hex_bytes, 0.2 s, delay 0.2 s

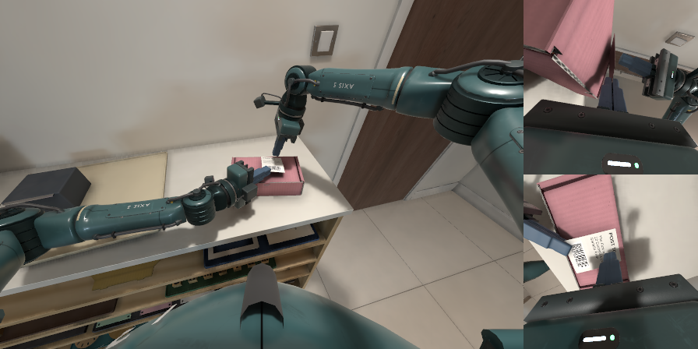R 46 331 460, -22 97 2, -3 -2 100, 0. L 11 346 383, 69 15 71, 11 -99 11, 0. Base. Head 0 43. Camera 432, 0 68 73, 100 0 0

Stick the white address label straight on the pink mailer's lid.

7EA7F987B800800800FFF8017F8800800800800FFF800800800800800
